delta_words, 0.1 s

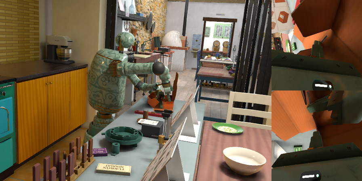R 305 508 2087, 28 95 15, 4 -17 98, 0. L 248 577 2103, 15 63 -76, -23 77 60, 0. Base. Camera 1372, 1 21 98, 100 -7 0

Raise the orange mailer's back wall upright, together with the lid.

R left 6 down 11 tipleft 1 L down 14 tipaway 2 tipleft 1 B500500500
